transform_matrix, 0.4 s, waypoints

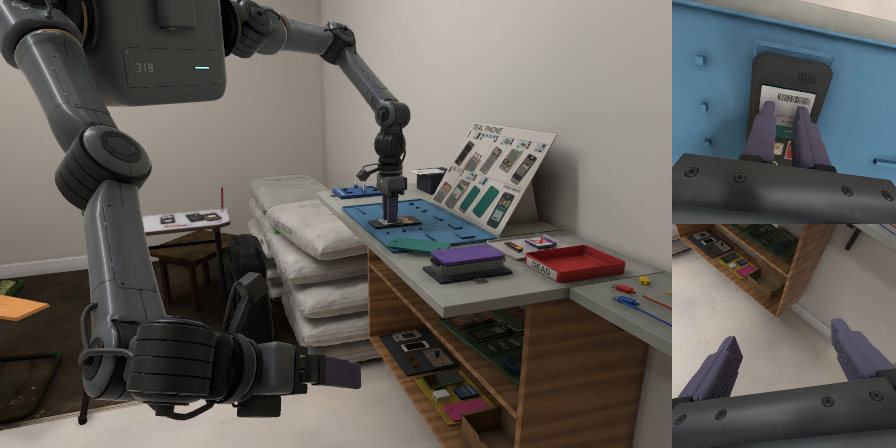R 592 -241 59, 14 84 -52, 92 8 37, 94. L 264 545 26, 0 0 -100, -76 65 0, 21. Base. Camera 918 -653 412, -55 78 -28, 82 57 -3
right matrix: -0.356 0.924 0.138 0.592 0.536 0.081 0.840 -0.241 0.765 0.374 -0.524 0.059; gripper: 0.094
left matrix: -0.647 -0.762 0.000 0.264 -0.762 0.647 0.000 0.545 -0.001 0.000 -1.000 0.026; gripper: 0.021
base: 0.000 0.000 0.000

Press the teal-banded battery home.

right matrix: -0.356 0.924 0.138 0.592 0.536 0.081 0.840 -0.242 0.765 0.374 -0.524 0.060
left matrix: -0.647 -0.762 0.000 0.260 -0.762 0.647 0.001 0.543 -0.001 0.000 -1.000 0.015
